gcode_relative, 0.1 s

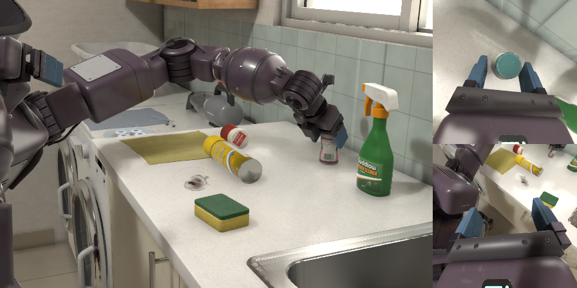R 456 -57 1188, -1 92 -40, 99 7 14, 94. L 819 554 979, 26 62 -74, 92 -39 0, 62. Camera 1045 -734 1330, -36 89 -28, 93 38 1

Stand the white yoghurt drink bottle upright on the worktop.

T2 G91 G1 X0.0 Y0.0 Z0.0 A0.0 B0.0 C0.0 S88.6
